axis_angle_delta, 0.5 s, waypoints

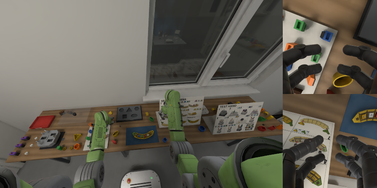R 501 -245 215, 1 1 -100, -26 97 0, 20, tips 18 -18 146, 18 18 147, -18 17 146, -18 -17 146. L 537 261 108, 30 12 -94, 33 -94 -2, 32, tips 18 27 131, 18 -21 131, -18 -21 131, -18 21 131. Base. Camera 114 -8 916, 68 -7 -73, -10 -100 0

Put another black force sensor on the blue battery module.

right position: 0.0 -0.4 0.1; rotation: -0.60 0.76 -0.25 0.9; gripper: 2.1; index: 0.0 0.0 0.0; middle: 0.0 0.0 0.0; ring: 0.0 0.0 0.0
left position: 3.2 -9.4 -3.2; rotation: 0.02 -0.31 -0.95 17.9; gripper: 2.3; thumb: 0.0 -0.6 0.0; index: 0.0 0.3 -0.1; middle: 0.0 0.3 0.0; ring: 0.0 -0.3 -0.1
base: 0.0 0.0 0.0
